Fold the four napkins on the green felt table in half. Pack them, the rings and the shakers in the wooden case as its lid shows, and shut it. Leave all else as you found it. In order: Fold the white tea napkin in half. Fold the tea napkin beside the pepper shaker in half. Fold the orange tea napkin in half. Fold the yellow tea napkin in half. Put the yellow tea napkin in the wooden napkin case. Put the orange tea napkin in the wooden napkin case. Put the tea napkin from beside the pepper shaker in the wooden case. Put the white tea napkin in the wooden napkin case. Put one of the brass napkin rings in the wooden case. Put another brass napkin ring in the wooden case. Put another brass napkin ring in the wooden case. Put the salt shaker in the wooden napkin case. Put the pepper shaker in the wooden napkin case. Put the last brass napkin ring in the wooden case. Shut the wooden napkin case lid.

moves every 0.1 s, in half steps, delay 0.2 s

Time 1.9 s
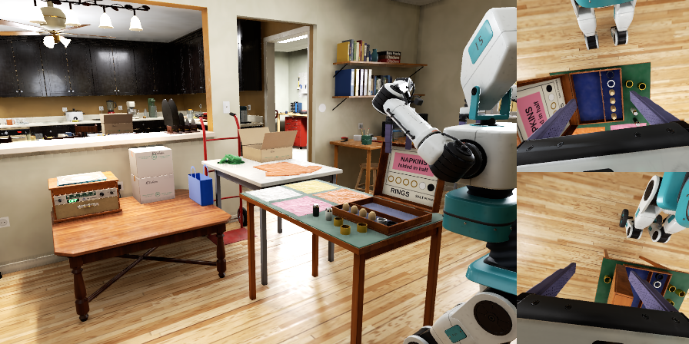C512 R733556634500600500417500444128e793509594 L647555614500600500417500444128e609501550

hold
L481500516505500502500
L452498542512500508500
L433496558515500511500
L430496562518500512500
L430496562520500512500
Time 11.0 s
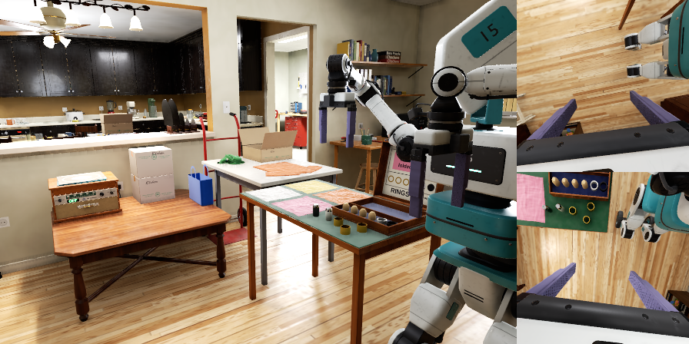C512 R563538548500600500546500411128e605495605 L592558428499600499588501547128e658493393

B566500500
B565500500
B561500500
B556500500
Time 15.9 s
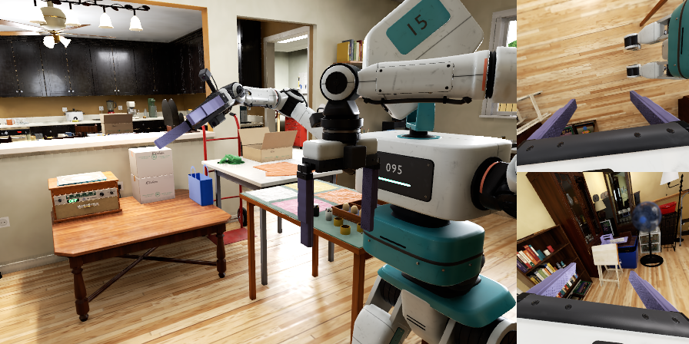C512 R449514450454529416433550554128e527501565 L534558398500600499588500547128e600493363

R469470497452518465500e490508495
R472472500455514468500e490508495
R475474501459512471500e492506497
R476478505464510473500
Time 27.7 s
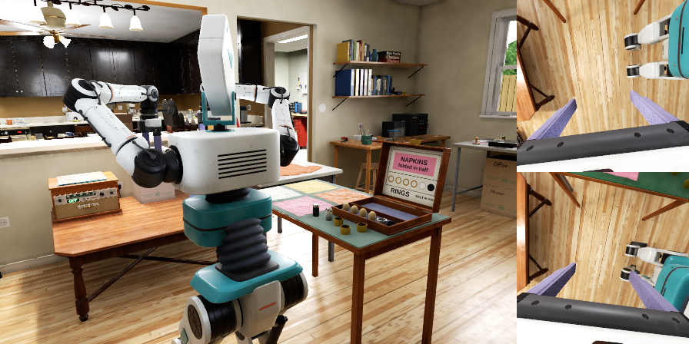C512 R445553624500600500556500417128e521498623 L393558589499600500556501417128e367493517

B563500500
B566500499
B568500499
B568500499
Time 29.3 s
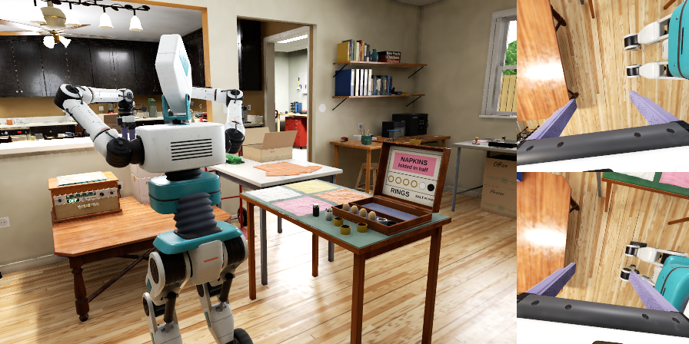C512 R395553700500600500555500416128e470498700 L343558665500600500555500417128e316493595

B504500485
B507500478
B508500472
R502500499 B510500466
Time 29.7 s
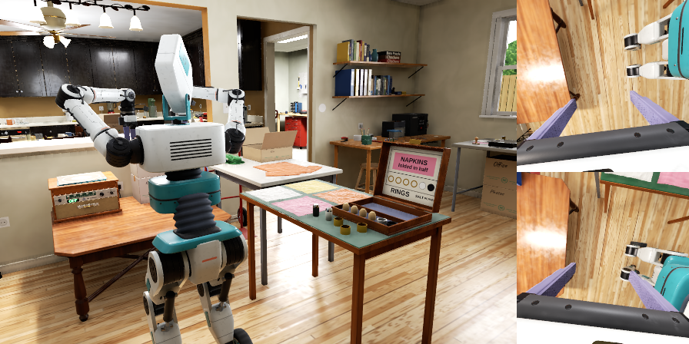C512 R399553702500600500551500414128e473498700 L346558670499600500552500414128e315493601

L502500499 B512499460
R501500502 B513499453
B514499448
B515500443
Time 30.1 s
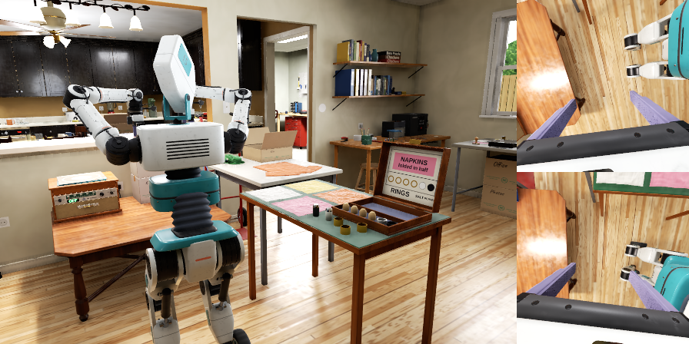C512 R408553708500600500542500409128e481498699 L352558681500600500543500410128e314493614

L501500502 B517499438
L501500502 B518499434
R503502501 B519499430
R502500499 B520499427
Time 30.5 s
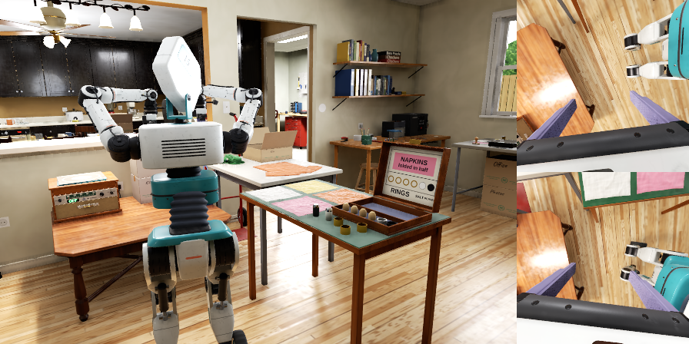C512 R426553715500600500525500403128e495498693 L366558699500600500526500403128e316493639

B521498424
B522498421
B522498419
L502500499 B522499418
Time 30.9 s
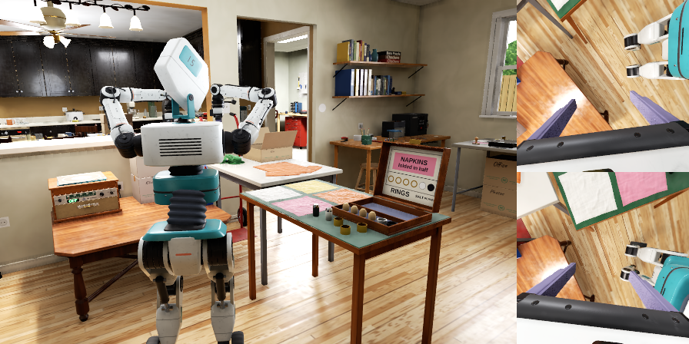C512 R449553720500600500503500400128e511498684 L387558718500600500503500400128e325493670

B523499417
B523498417
B523498417
B522498418
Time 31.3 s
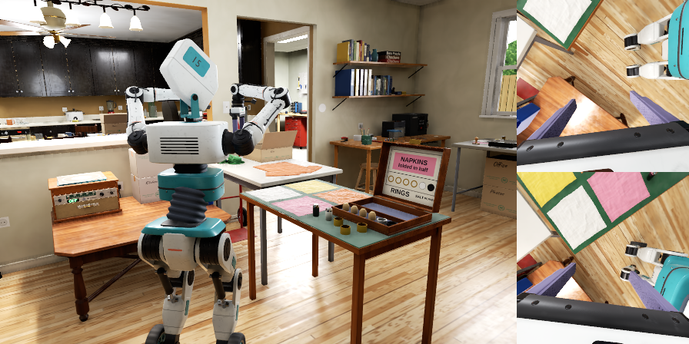C512 R476553719500600500477500403128e527498668 L416558733500600500478500402128e343492702

B522498419
B522498421
B521499423
B520499426
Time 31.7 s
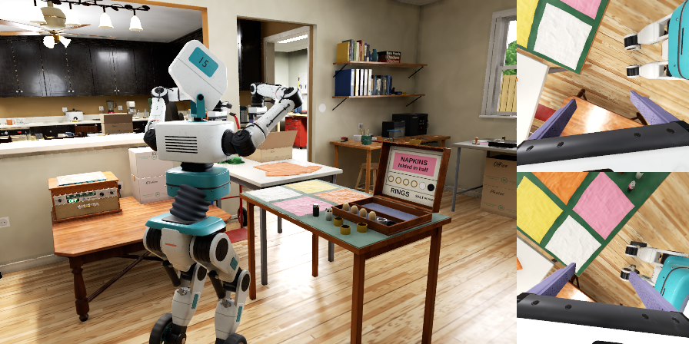C512 R502553712500600500454500411128e538498650 L447558740500600500454500411128e369492728

B519499430
B518499434
B517499438
L498500501 B516499443
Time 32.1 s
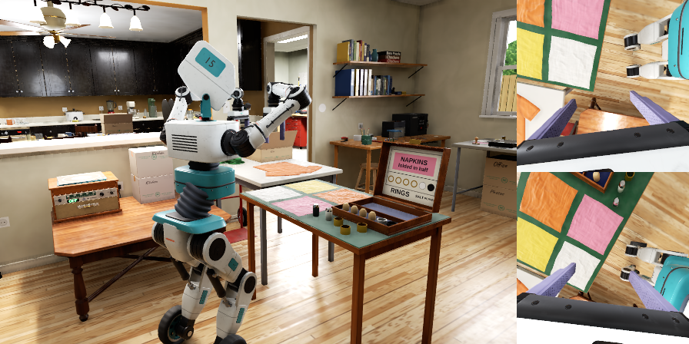C512 R522553700500600500435500424128e544498631 L475558740500600500436500423128e397492746

B514499448
B512499453
B511500459
B510500466
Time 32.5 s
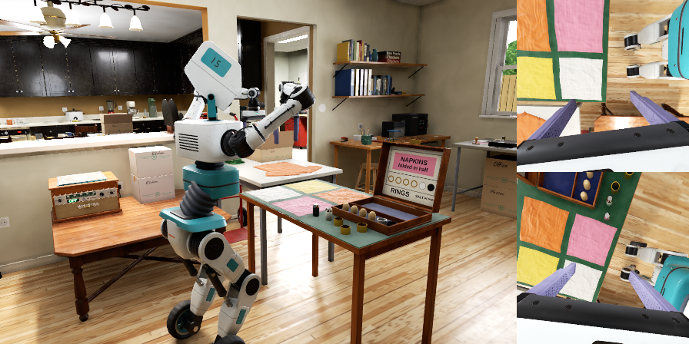C512 R536553688500600500423500436128e545498615 L495558735500600501423500436128e421493755

R499500503 B508500472
B506500478
B504500484
L498500501 B502500491
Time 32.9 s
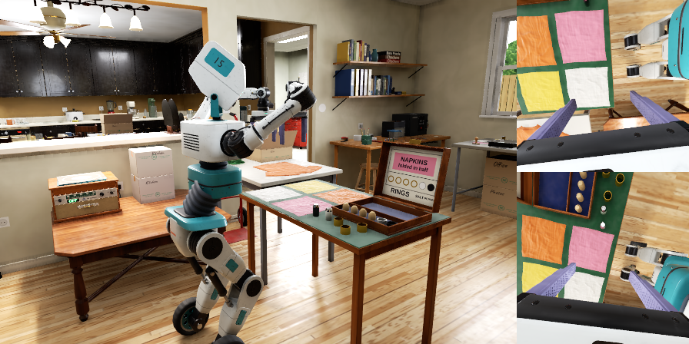C512 R542553680500600500417500444128e544498606 L507558731500600501417500444128e436493758

hold
hold
R495528521500500500460 L498526518500500500460
R491556544500500500460 L499552535500500500460
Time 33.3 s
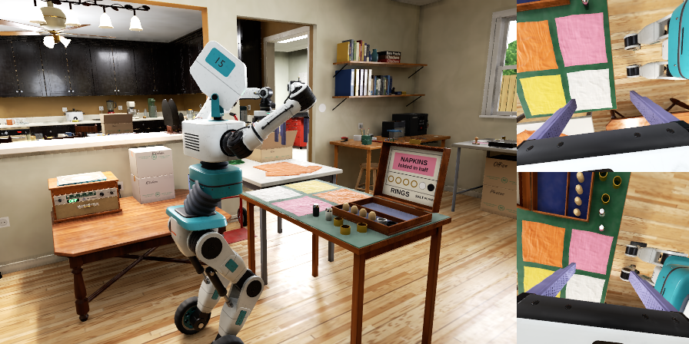C512 R544553678500600500416500446128e544498603 L510558730500600501416500446128e441493759

R491568555500500500460 L500564543498502501460
R491566553500502500460e506516549 L499562541
R492566550500502500460e502516551 L499560541
R490566551500500500466e502520551 L499560541502500499460
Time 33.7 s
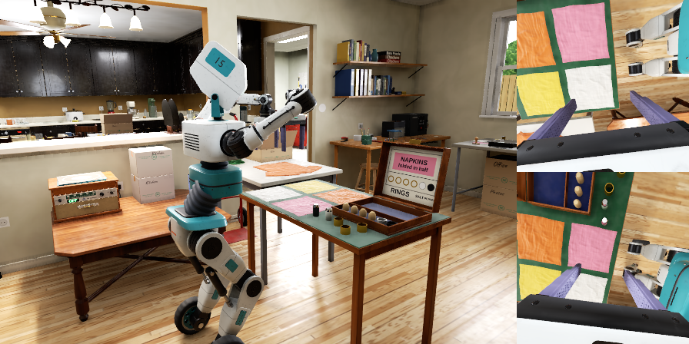C512 R542565687500600500416500446092e546501611 L509569737500600500416500446122e440497763

R490566551502500499500 L499562541502502499460
R490564551 L499560541
R490564551502502499500 L499560541e498524516
R490566551 L499560541e497524514
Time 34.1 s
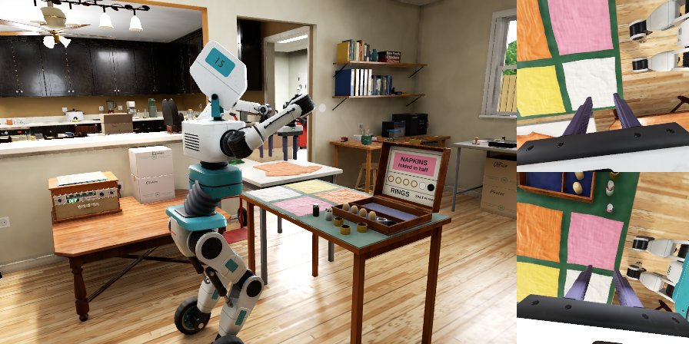C512 R540579698500600500415500447050e546506622 L509583746500600500415500447050e439504769

R490566551 L499560541e498528516
R492566550 L499560541500502500500e499530515
R492564550 L499562541
R490564551500502500500 L501562540e498540518
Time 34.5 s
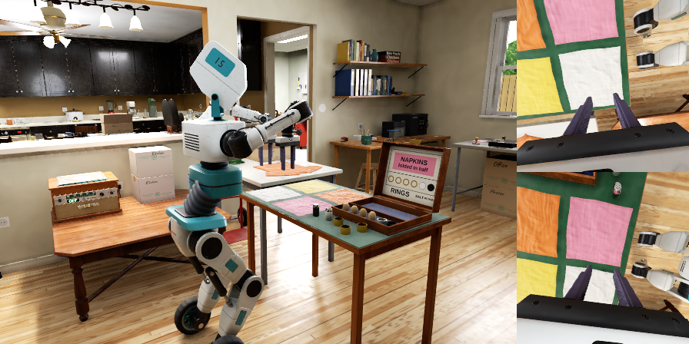C512 R537594710500600500415500447050e546513634 L509596755500600500415500447050e438510772

R491564553 L501560540e497548520
R490566551 L499560541
R490566551 L499560541500502500500
R492566550e470546550 L499560541
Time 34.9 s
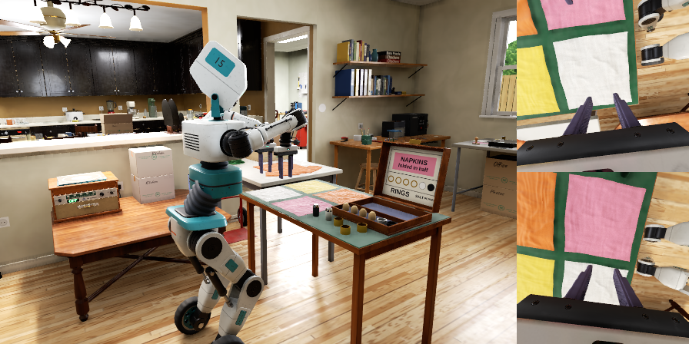C512 R535608721500600499414499448050e542522647 L509610764500600500415500448050e438519776

R490564551502502499500 L499560541
R491560549 L500556539
R494538530 L499534524e496526506
hold
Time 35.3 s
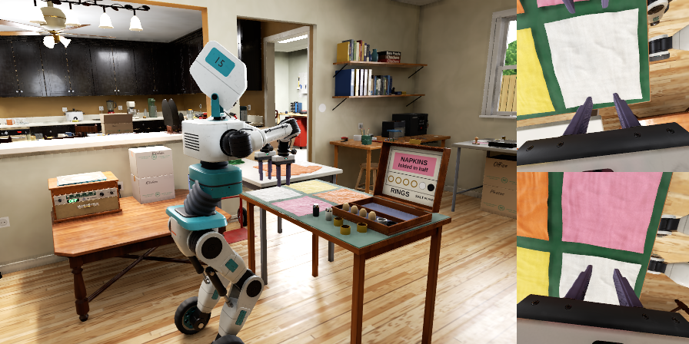C512 R533623732500600500414499449050e536533659 L508623773499600500414499449050e439526778

hold
hold
L500502500
hold
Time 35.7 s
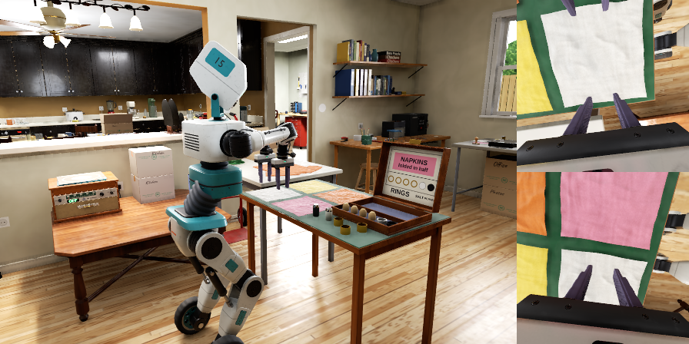C512 R532626734500600500414500449050e533538662 L508626775500600500414500449050e439530779

hold
hold
hold
R500522500 L502522499499502498500
R500544500 L502544499
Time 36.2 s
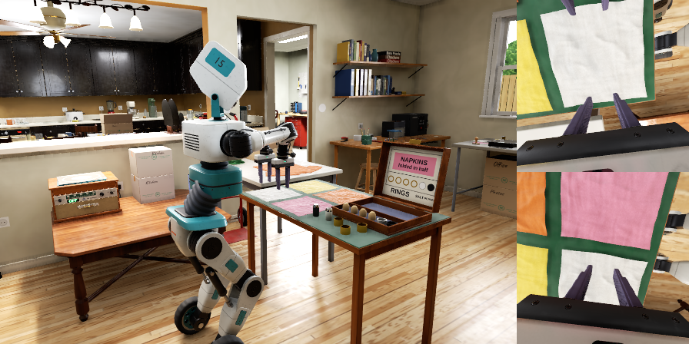C512 R532626734500600500414500449050e533538662 L508626775500600500414500448050e439530779

R500554500 L499554498
R500550500 L501548497
R500534500e492514507 L502532499
R500518500e495504504 L500518500
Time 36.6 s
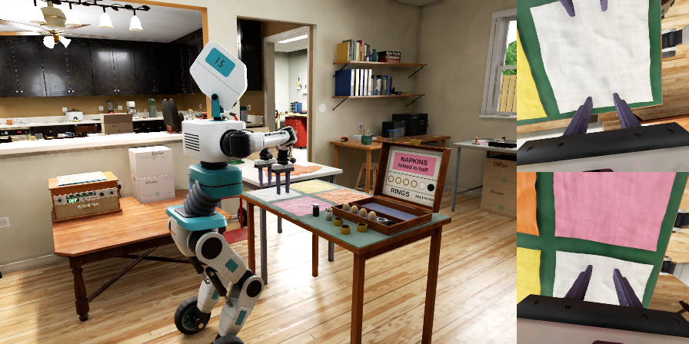C512 R533635734500600500414500449050e532543663 L508635775500600500414500449050e440534779

R500510500 L500510500
R500510500500500500500 L500510500
R500510500 L500512500
R500510500 L500510500
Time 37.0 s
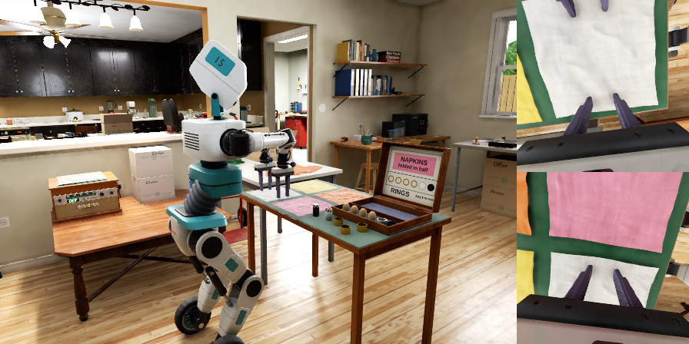C512 R532639734500600500414500449050e531546664 L508639775500600500414500449050e442536779

hold
hold
R500514500 L500514500
R500516500 L500516500
hold
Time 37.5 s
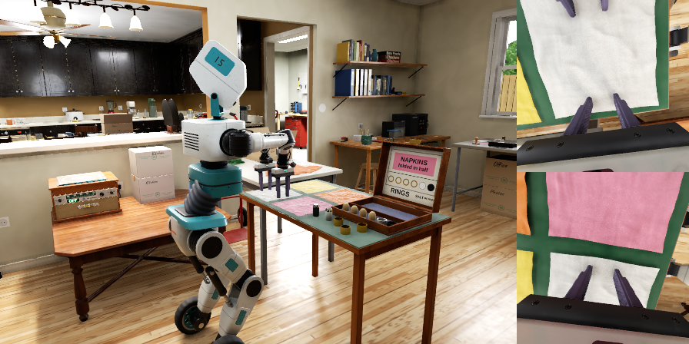C512 R532639734500600500414500449050e531546664 L508639775500600500414500449050e442537778

hold
R500512500 L500512500
R500508500 L500508500
R500506500
hold
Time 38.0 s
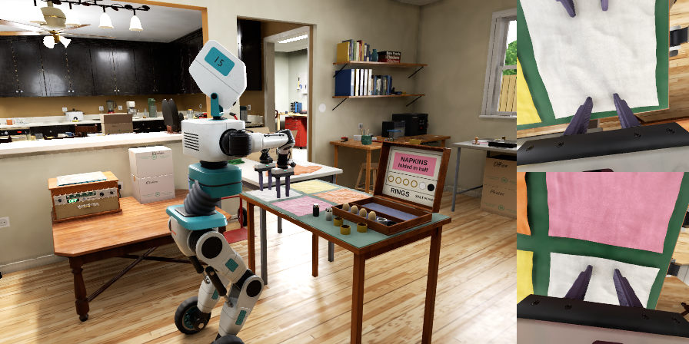C512 R532639734500600500414500449050e531547664 L508639775500600500414500449050e442537778

hold
R500506500500500500497 L500508500500500500497
R500506500500500500496 L500508500500500500508
R500506500500500500508
R500506500500500500508
R500506500500500500497 L500508500499500498497
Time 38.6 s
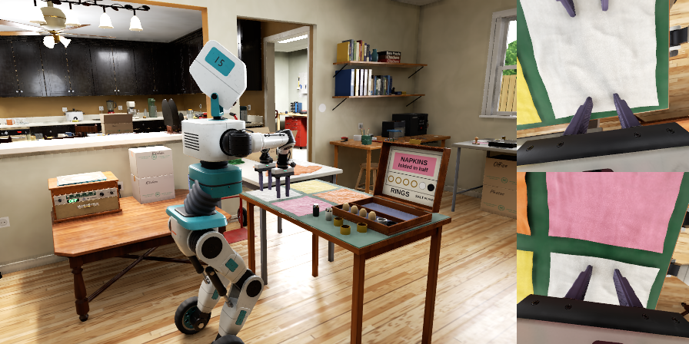C512 R532639734500600500414500449049e531546664 L508639775500600500414500449050e442537778

R500506500
R500506500500500500497
L500508500500500500508
R502506499500500500497 L501508502500500500497
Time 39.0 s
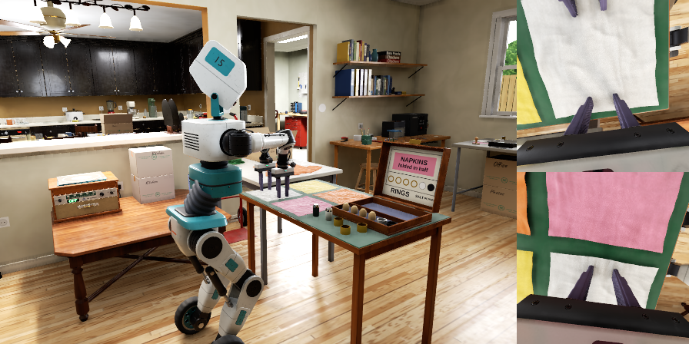C512 R532639734500600500414500449042e531546664 L508639775500600500414500449045e442537779

hold
R503506501500500500497
L500508500500500500497
R500506500500500500497
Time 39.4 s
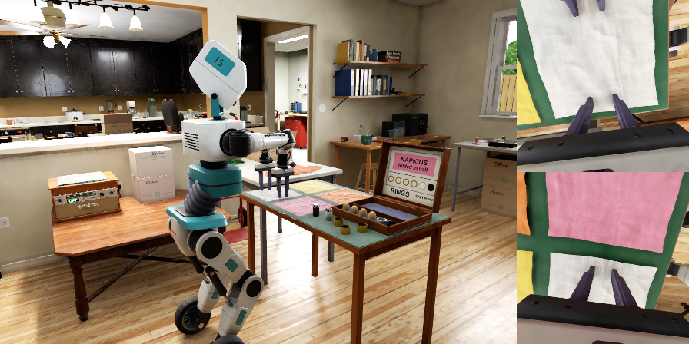C512 R532639734500600500414500449039e531546664 L508639775500600500414500449043e442537779

L500508500500500500497
R500506500500500500497
L500508500500500500497
R502506499500498500497
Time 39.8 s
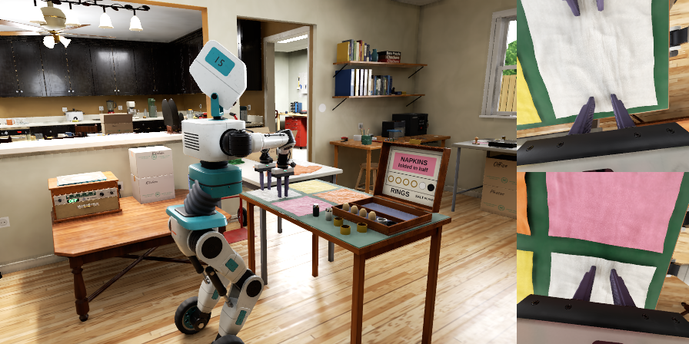C512 R532639734500600500414500449034e531546664 L508639775500600500414500449038e442537778

L500508500499500498497
R502506499498500501497
L501508502500500500497
R500506500500500500497
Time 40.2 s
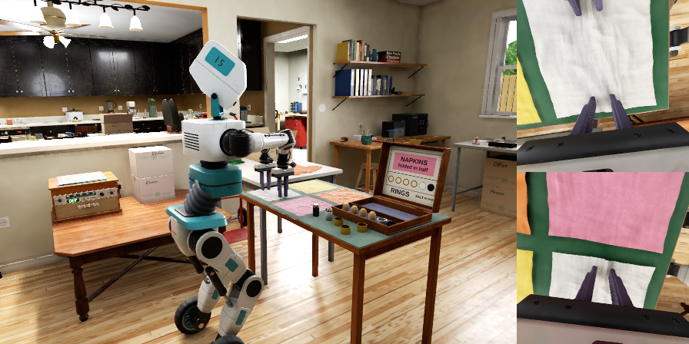C512 R532639734500600500414500448029e531546664 L508639775500600500414500449033e442537779

L501508502500500500497
R499506498500500500497
L500508500500500500497
R500506500498500501497 L499508503
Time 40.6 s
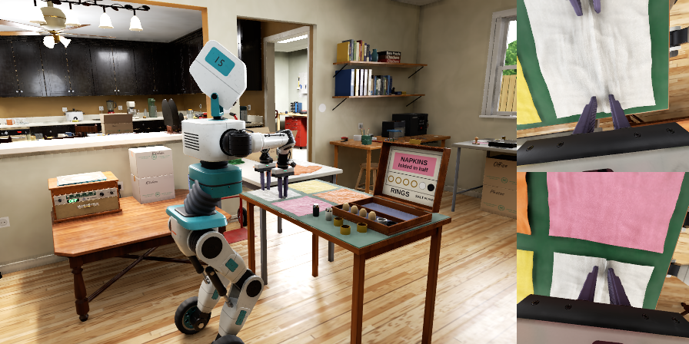C512 R533639734500600500414500449023e531547664 L508639775500600500414500449028e442537779

L498508501500500500497
R500506500500500500497
L499508503500500500497
R500506500500500500497
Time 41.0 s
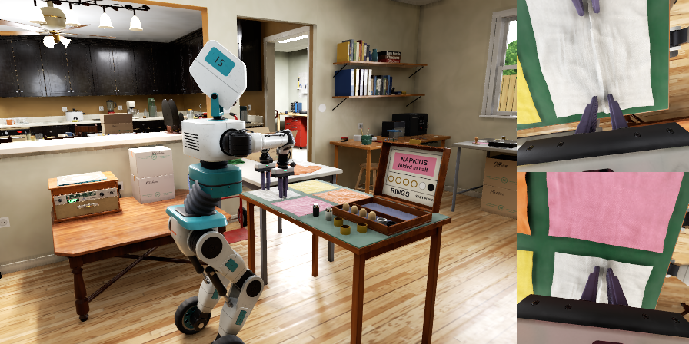C512 R532639734500600500414500449018e530547664 L508639775500600500414500449023e442537779

L499508503500500500497
R500506500500500500497
L499508503500500500497
R502506499500500500497 L501508502
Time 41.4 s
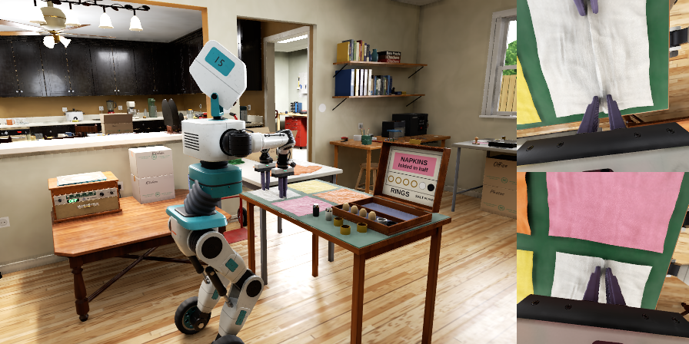C512 R532639734500600500414500449013e531547664 L508639775500600500414500449019e442537779

L501508502500502500497
R502506499498500501497
L500508500500500500497
hold
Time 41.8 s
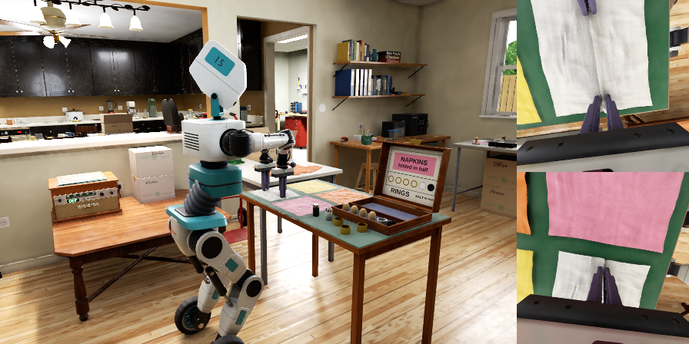C512 R532639735500600500414500449005e531547664 L508639775500600500414500449014e442537779

L498508501500500500497
hold
R501506497500500500508 L501508502500500500497
hold
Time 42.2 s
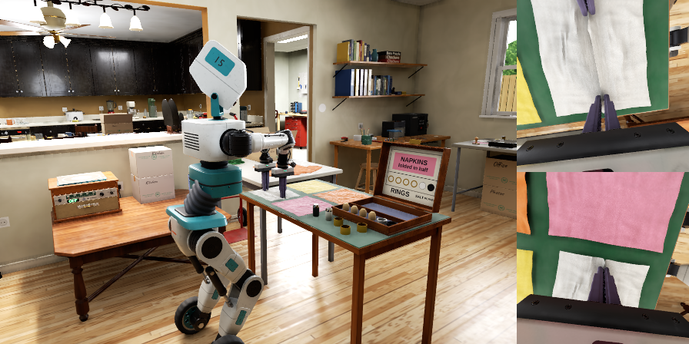C512 R532639735500600500414500449002e530547664 L508639775500600500414500449007e442537779

hold
hold
hold
L501508502499500498496
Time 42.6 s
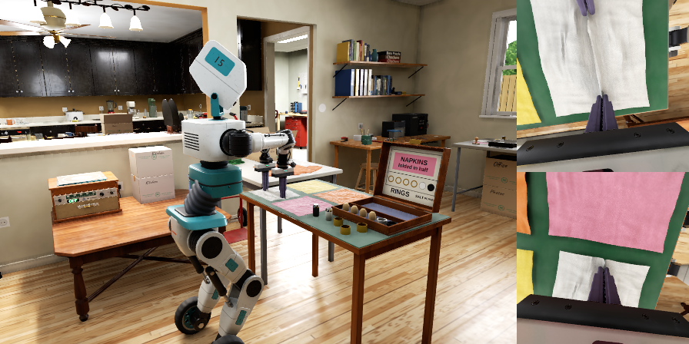C512 R532639735500600500414500449003e531547664 L508639775500600500414500449002e442537779

hold
L501508502500500500500
L501508502500500500508
hold
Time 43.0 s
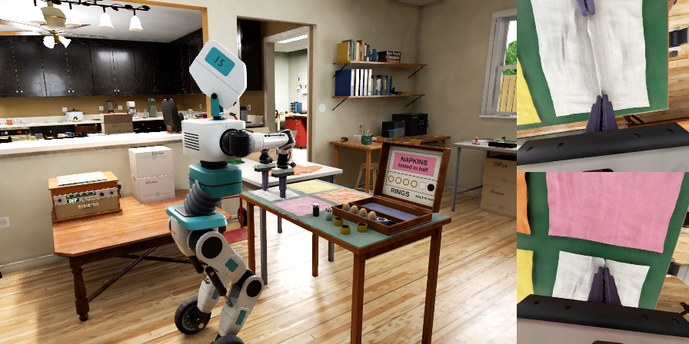C512 R532639735500600500414500449003e531547664 L508639775501600500414500449002e442537779

R502506499497500499504 L501508502500500500504
Re503514497
R501506497500500500500e511526489
Re515540483
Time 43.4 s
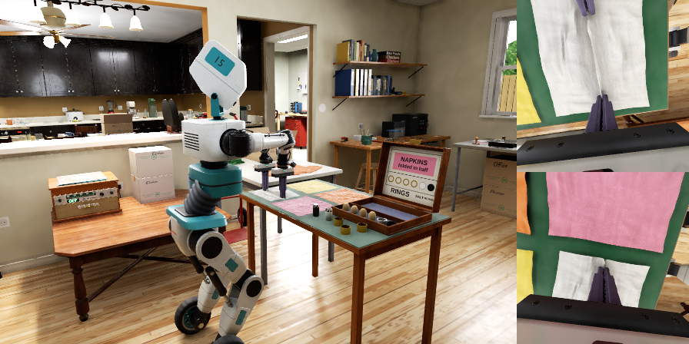C512 R532639735500600500414500449003e530547664 L508639775500600500414500449002e442537779

R500506500e505542492
R502506499e501538491
Re501538491
R502504499e499536492 L501504504
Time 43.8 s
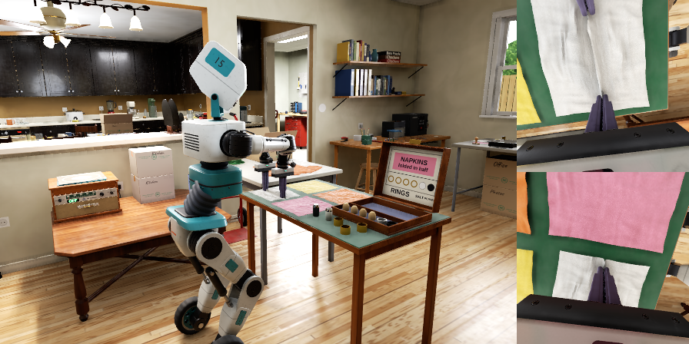C512 R532639735500600500414500448002e532553662 L508639775500600500414500449002e442537779

R504488500e501512497 L504488505
R507468502e504490500 L507470506
R508456503 L506456504
R507454502 L504454505
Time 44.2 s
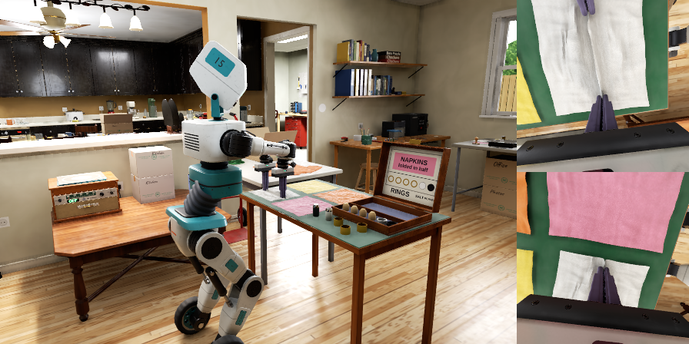C512 R533639735500600500414500449002e532559660 L508639775500600500414500449002e442537779

R505456502 L507456506
R508456503 L507456506e499474496
R510462505 L509460507
R514468508497500499500 L512466508
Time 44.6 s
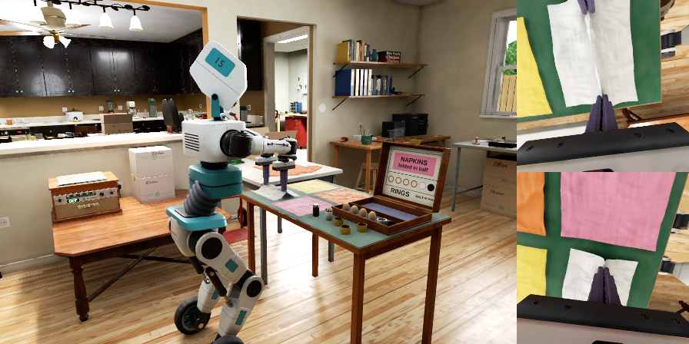C512 R534629735500600500414500449002e534554660 L510629776500600500414500449002e440533779

R516470509 L514472509
R514468509 L515470511
R516470507 L516468509
R516470507 L516470509
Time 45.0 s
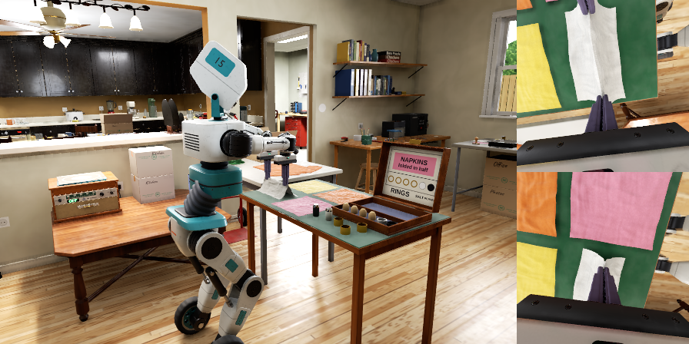C512 R537621737500600499414500449002e532550663 L512621778500600499414500449002e441529778

R516470507 L514470509
R516472509 L514470509502500499500
R523476515502502495500 L522476513505500496500
R531480518506502489500 L531482518507500491500
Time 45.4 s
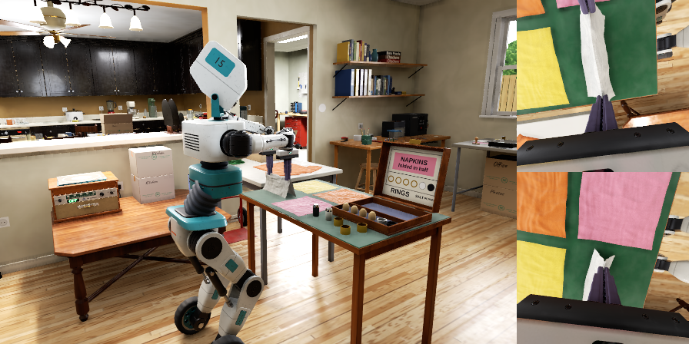C512 R540614739500600499414500449002e530546665 L516614780500600499414500449002e443527777

R535484519508500488500 L534482521506500489500
R533484519506498489500 L531484520506500489500
R520490512 L520490514
R508498503
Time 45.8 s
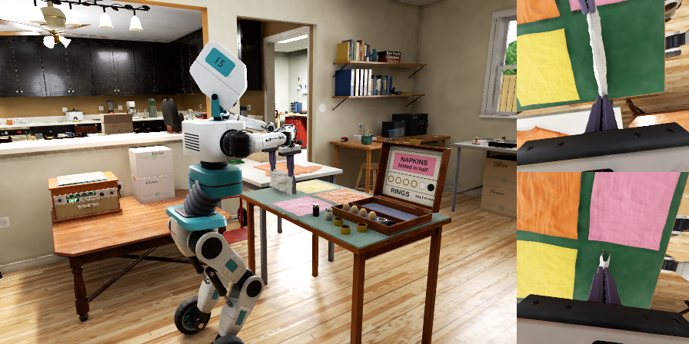C512 R546609742506600503414506449002e527544667 L522609783506600503414506449002e445526776

hold
R500500500
hold
hold
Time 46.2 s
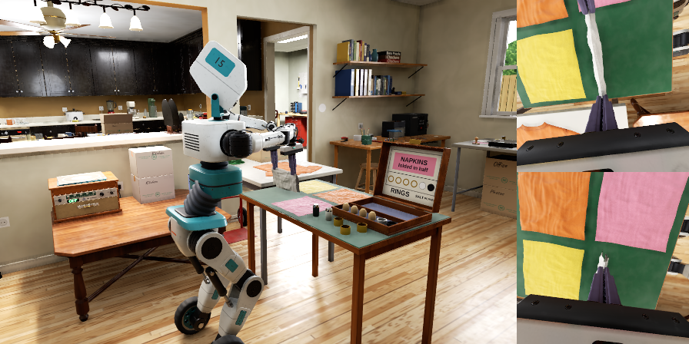C512 R549608744508600504415509449002e526543668 L525608785509600505414510449002e445526775

hold
hold
hold
hold
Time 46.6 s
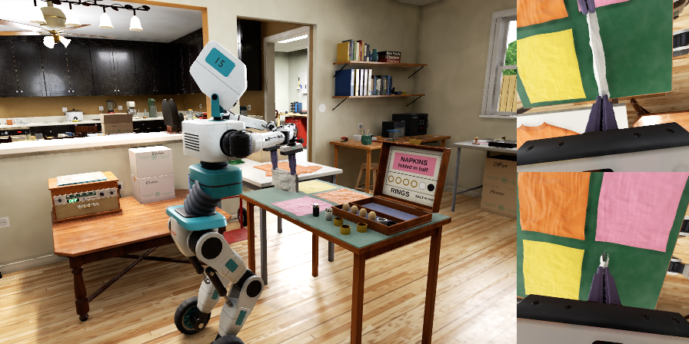C512 R549608744508600504415509449002e525543668 L524608785508600505414510449002e445526775

hold
hold
hold
hold
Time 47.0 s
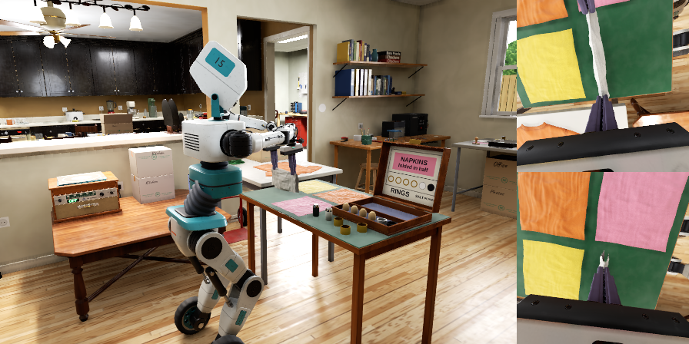C512 R549608744508600504415509449002e525543668 L524608785508600505414510449002e445526775

hold
hold
hold
hold
